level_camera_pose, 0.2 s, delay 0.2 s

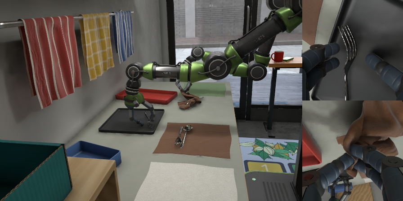R 155 446 1429, -15 79 -60, 93 -10 -36, 0, tips 0 -6 145, 12 5 148, -12 7 147. L -53 483 1112, 42 91 0, -90 42 -11, 35, tips 0 27 145, 12 -26 146, -12 -26 147. Base. Camera 515, -2 33 94, 100 6 0
R539612607485579440593490464000t500500500i500500500m500500500 L487621528542591500410542489035t500500500i500500500m500500500 B500500500

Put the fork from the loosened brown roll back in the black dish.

Rt500521488i500481491m500481491 L487619528541591501409540489053t500511500i500494500m500494500
